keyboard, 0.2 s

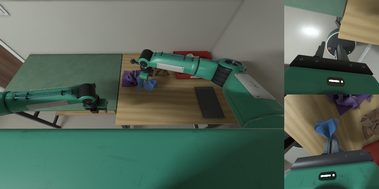R 26 624 474, 2 100 7, 31 -8 95, 4. L -243 633 248, -1 100 0, 100 1 1, 41. Base. Head 0 60. Camera 814, 0 87 50, 100 0 0

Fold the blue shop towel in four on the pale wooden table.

R> a3 f3 w6 q6 x4
